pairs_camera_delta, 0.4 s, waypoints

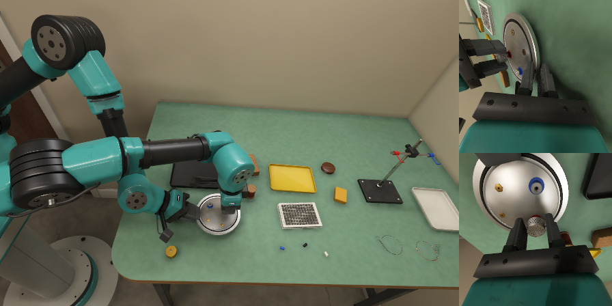R -5 156 754, -9 66 75, -7 -75 66, 35. L -107 184 749, 74 41 53, -67 53 53, 12. Camera 708, 9 -67 -74

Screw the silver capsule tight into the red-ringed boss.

R: position x=+0 y=+0 z=+0 rotation rx=-0.3 ry=+2.6 rz=+2.9 grip=-8 | L: position x=+0 y=+1 z=+1 rotation rx=-0.1 ry=-0.2 rz=+0.3 grip=-3
